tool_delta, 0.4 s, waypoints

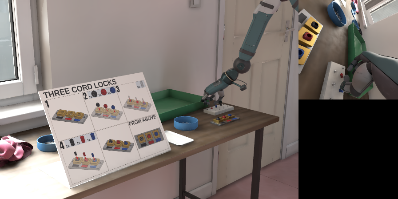R 289 527 1821, -5 92 39, -99 0 -14, 7, tips 18 31 106, 18 63 108, 6 43 75. Base. Camera 563, 0 27 96, 100 0 0

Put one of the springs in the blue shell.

R501500507500500500501t500499500i500500500m500500500 B500500499
